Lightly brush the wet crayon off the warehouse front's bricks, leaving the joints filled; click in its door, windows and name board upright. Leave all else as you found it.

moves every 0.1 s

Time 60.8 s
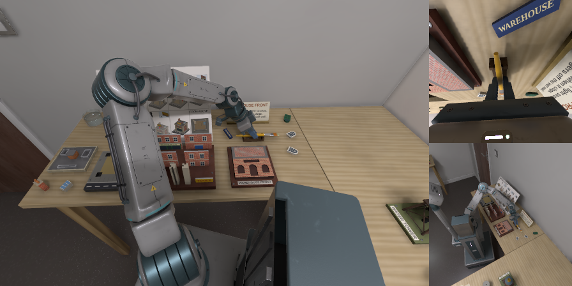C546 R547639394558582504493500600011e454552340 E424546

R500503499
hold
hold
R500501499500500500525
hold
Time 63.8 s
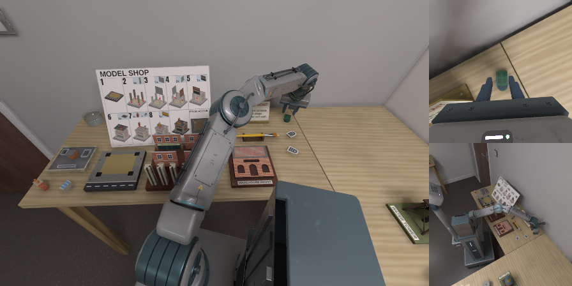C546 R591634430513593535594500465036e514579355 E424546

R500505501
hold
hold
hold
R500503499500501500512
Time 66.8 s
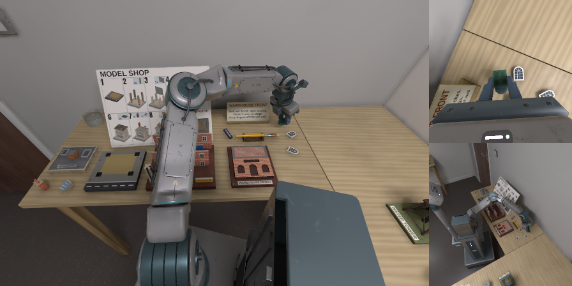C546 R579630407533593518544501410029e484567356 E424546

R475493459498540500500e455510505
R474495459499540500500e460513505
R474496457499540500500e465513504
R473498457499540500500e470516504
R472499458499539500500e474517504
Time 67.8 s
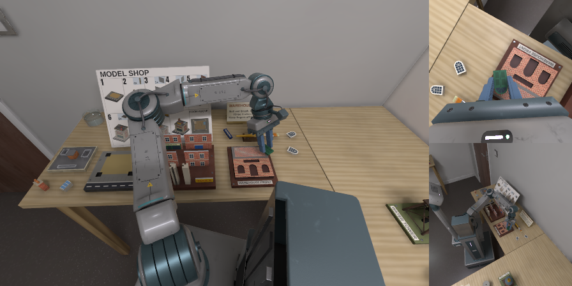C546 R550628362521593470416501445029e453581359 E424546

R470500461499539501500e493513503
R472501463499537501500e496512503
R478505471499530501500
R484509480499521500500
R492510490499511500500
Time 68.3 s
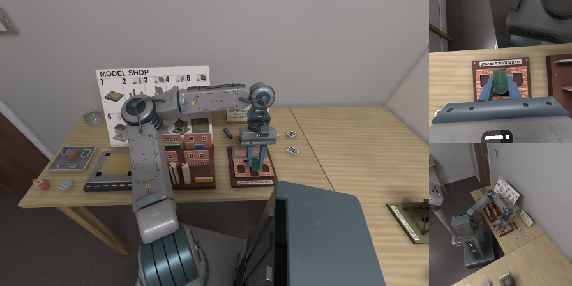C546 R538630347502593463400500495029e450586360 E424546

R497508497
R500506499
R500504500
R500502500
hold
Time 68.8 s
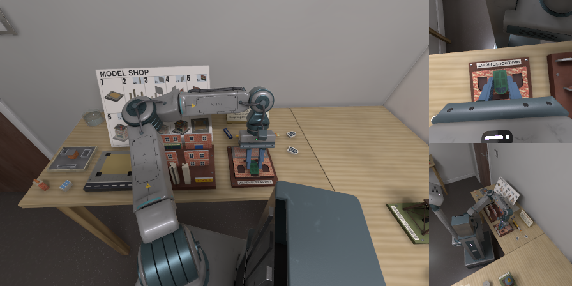C546 R538632347502593463400500496029e450588360 E424546

hold
R501501499
R501503499
R501504498
R501505498500499500500
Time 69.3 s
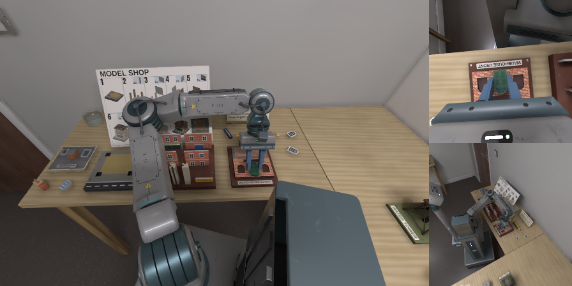C546 R538633346502593462400500496029e450588360 E424546

R501506499
R501506500
R500506500
R500505499
hold
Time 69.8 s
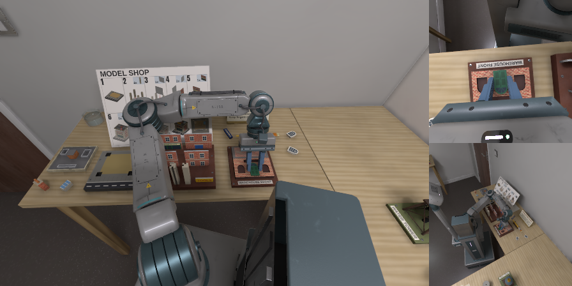C546 R539635346502593463400501495029e450588361 E424546

hold
R500503499
R500501499
R500498499
R500495499
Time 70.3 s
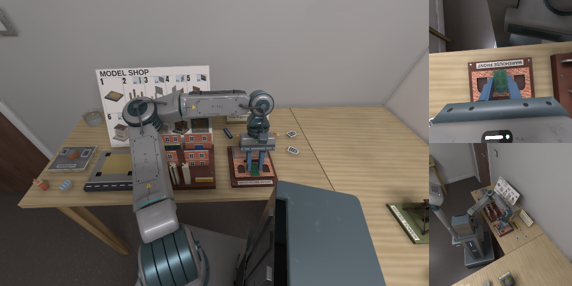C546 R539635346502593463400500495029e450588360 E424546

R500493499e501500501
R500495500
R500498500
R500499500
hold
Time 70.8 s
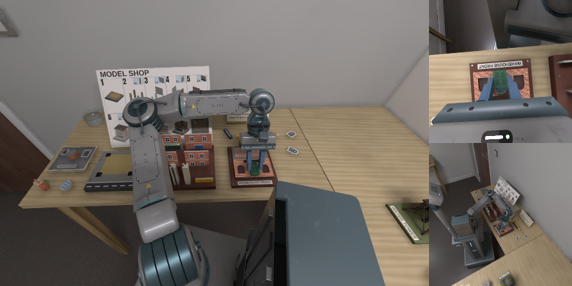C546 R539633346502593463400500495029e450588361 E424546

hold
hold
R499502499
R499504499
R499505499
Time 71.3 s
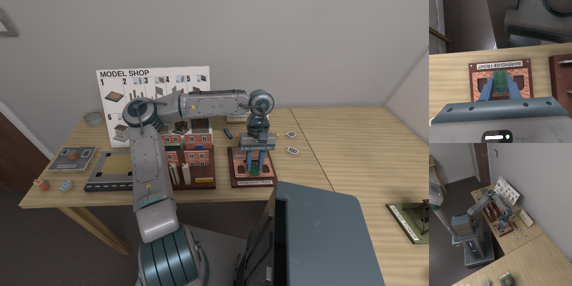C546 R539634346502593462400500495029e450589361 E424546

R500506500
R501506500
R501507500
R500507499
hold
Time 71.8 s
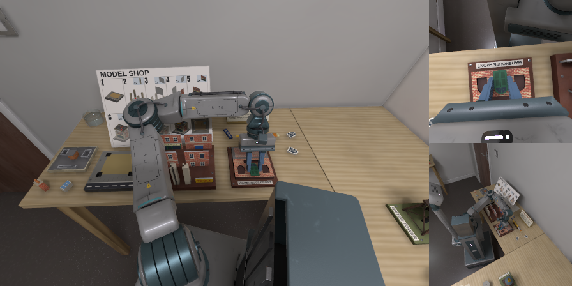C546 R539636346502593463400500495029e450589361 E424546

hold
R500503498
R500500498
R500497498
R500494498
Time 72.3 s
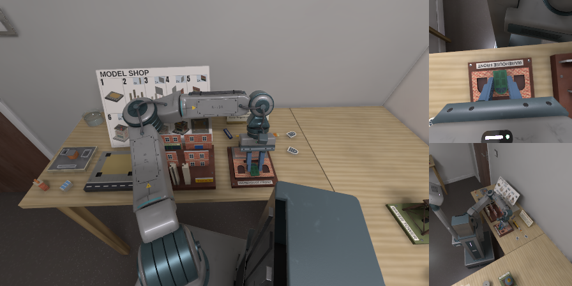C546 R539635346502593463400500495029e450589360 E424546

R500494498
R500496499
R500498500
R500498500
hold
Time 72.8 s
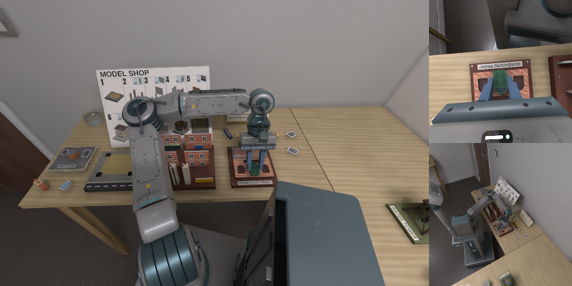C546 R539633345502593463400500495029e450588360 E424546

hold
hold
R499502500
R499504499
R500505498
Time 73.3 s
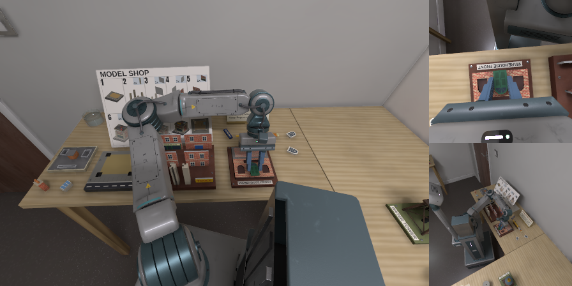C546 R539634345502593462400500495029e450588360 E424546

R500505498
R500506499
R500506500
R500508500
R500509500
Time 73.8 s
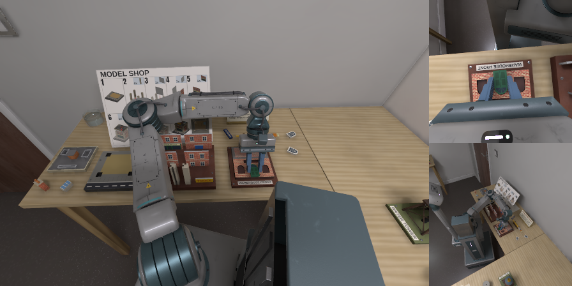C546 R539635345502592461400500495029e450589361 E424546

hold
hold
R500506500e501504501
R500503500
R500500500
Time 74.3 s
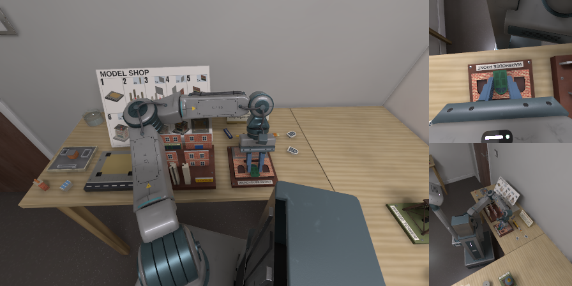C546 R539635345502592462400500495029e450590361 E424546

R500497500
R500496500
R500496500
R500497500
hold
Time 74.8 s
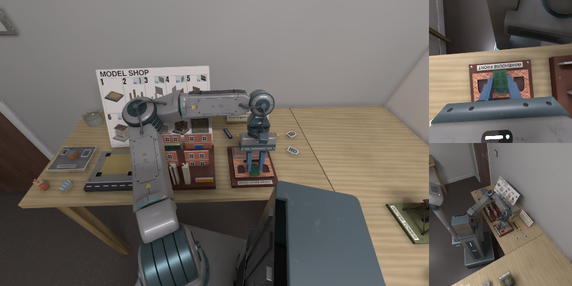C546 R539634345502593463400500495029e450588360 E424546

hold
hold
Re499489496
Re499470488
R500499499e500456481
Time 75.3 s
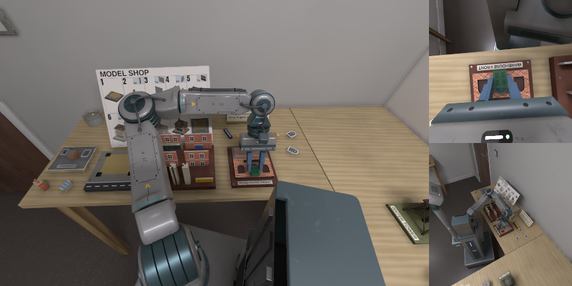C546 R539634345502593462400500495029e450582358 E424546

Re504453478
Re507454476
Re510456475
Re513459475
Re516462474
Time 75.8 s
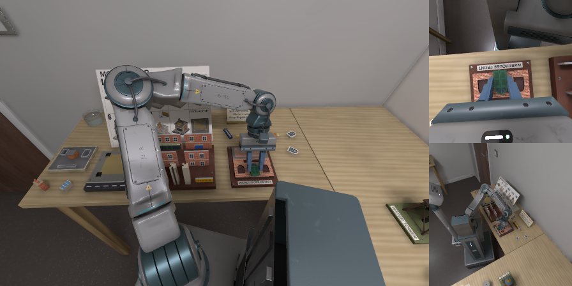C546 R539634345502593462400500495029e455559346 E424546

R500499499e518464473
Re520467473
Re522470474
Re524474475
R501500500e524477475
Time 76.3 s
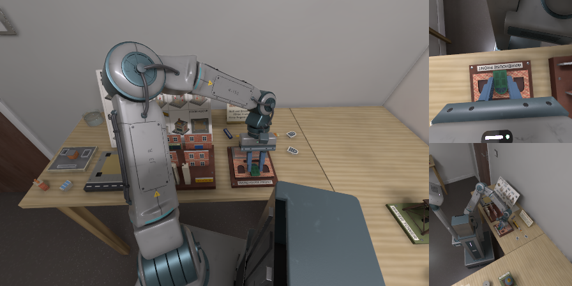C546 R539634345502593463400500495029e466542332 E424546

Re525480476
Re524483477
Re523485479
Re523487481
R500500499e522490482
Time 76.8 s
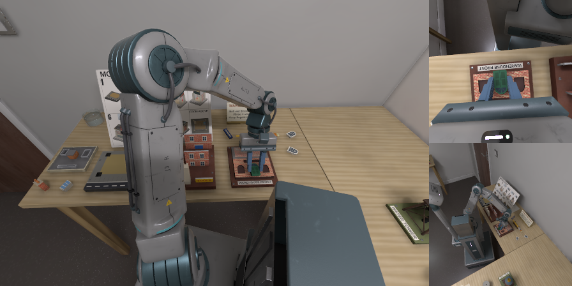C546 R539634345502593463400500494029e479533321 E424546

Re515494488
hold
hold
hold
hold
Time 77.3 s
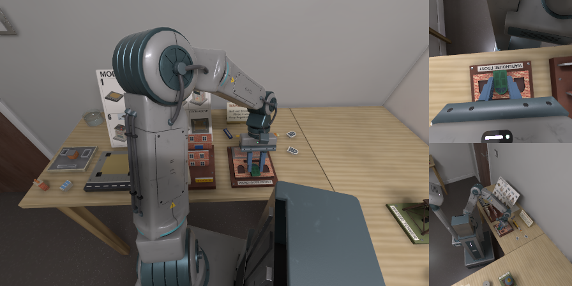C546 R539634345502593463400500494029e482532318 E424546

R500500502502500500500
R500500503505500500500
R499499504508500500500
R499499505509500500500
R499500504507500500500
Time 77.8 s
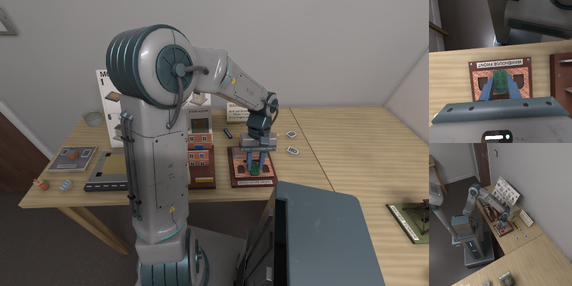C546 R538634347502596473400500495029e483529313 E424546

R500501502
hold
hold
hold
R500501500
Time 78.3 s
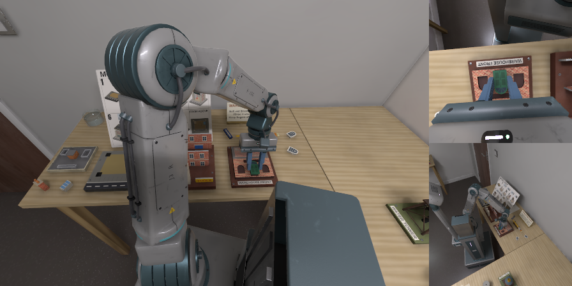C546 R538634347502597475400500495029e483529312 E424546

R500502500
R500504499
R500505499
R500505500
R500504500
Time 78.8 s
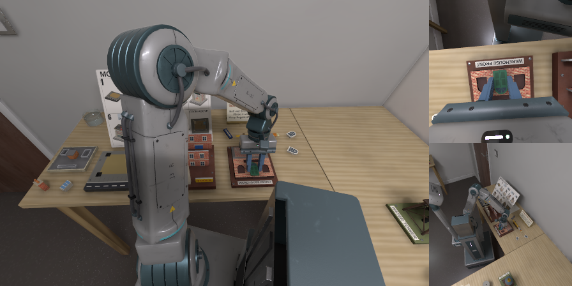C546 R538636347502597475400500495029e483530314 E424546

hold
R500502500
hold
hold
R500502500501500500510
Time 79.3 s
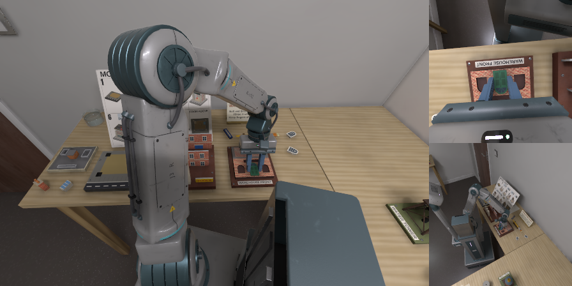C546 R538636347502597475400500495029e483530314 E424546

R500502500501500500506
hold
hold
R500495500
R500484500
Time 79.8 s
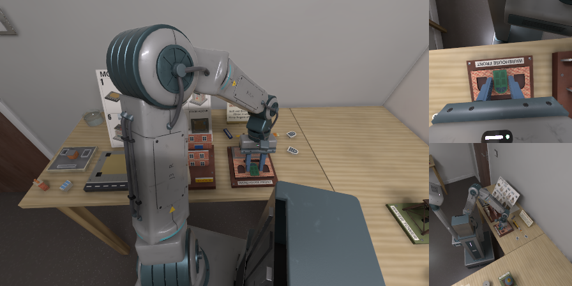C546 R538635347502597475400500495035e483529313 E424546

R502479501500499500500
R505485503501497500500
R515492509502492501500
R527496516504485501500
R538499524506479502500
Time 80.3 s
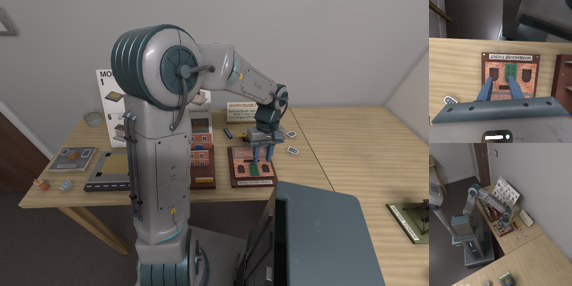C546 R547629352504598480402500478035e485529312 E424546

R543502528507475502500
R546503529507473503500
R546503529507472503500
R546504529507473504500
R545504529507473504500e541520514
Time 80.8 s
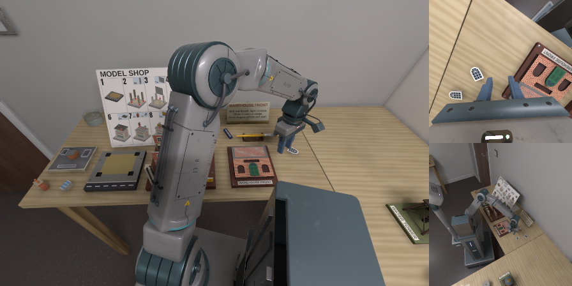C546 R571630368504600494424499435035e499537324 E424546

R540506526506476504500
R531509520505481504500
R520512513503487503500
R510511506
R503508502
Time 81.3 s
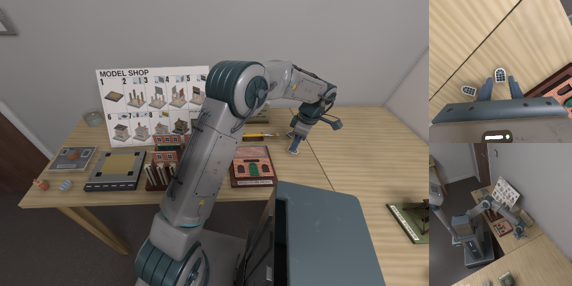C546 R583635375500600499443499418035e514546329 E424546

R499504501
hold
hold
R500500500
hold
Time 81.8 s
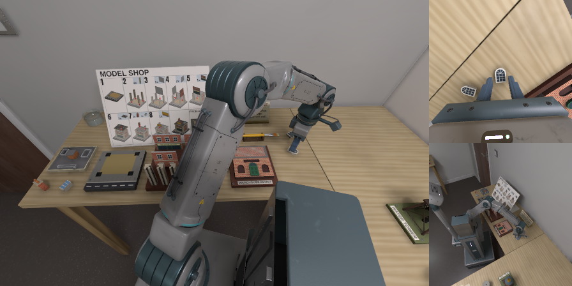C546 R582636376500600500442500418035e514547330 E424546

hold
R499503500500500500511
R499508500
R499512500
R500513500
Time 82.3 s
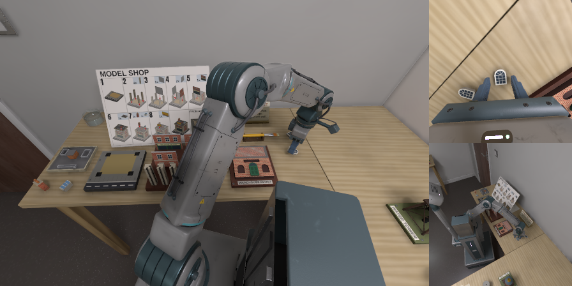C546 R582639376500600500442500418046e515547330 E424546

R500510500
R500506500
hold
R500501500
hold
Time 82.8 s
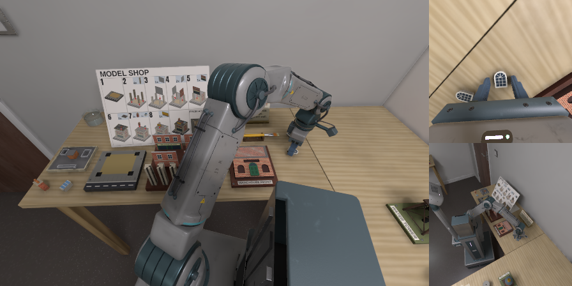C546 R582642376500600500442500418046e515548331 E424546

hold
R500500500500501500460
R500499500500501500460
R500499500500500500460
R500500500500500500490
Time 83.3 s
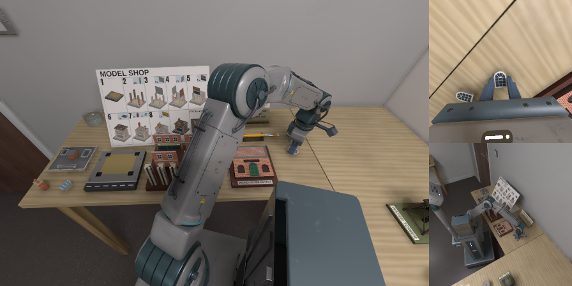C546 R582642376500600500442500419027e515548331 E424546

R500500500500500500490
R500500500500500500490
hold
hold
hold
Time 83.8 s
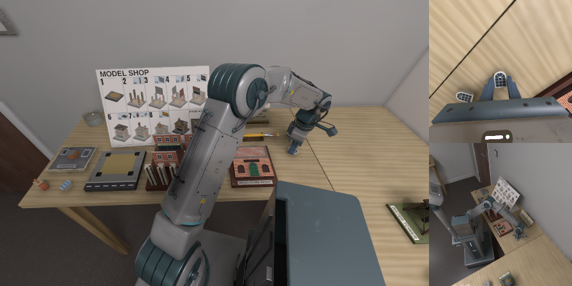C546 R582642376500600500442500419027e515548331 E424546

hold
R500491500
R499483500500499500500
R496483498501496500500
R492488496500491500500
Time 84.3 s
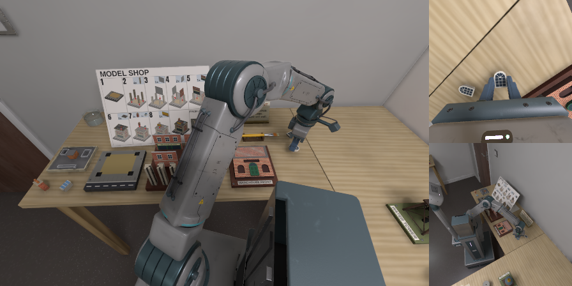C546 R582637375500600500444500417027e514546330 E424546

R484489492500481500500
R475488488500471500500
R470488485500465500500
R468490484500462500500
R467491483500460500500
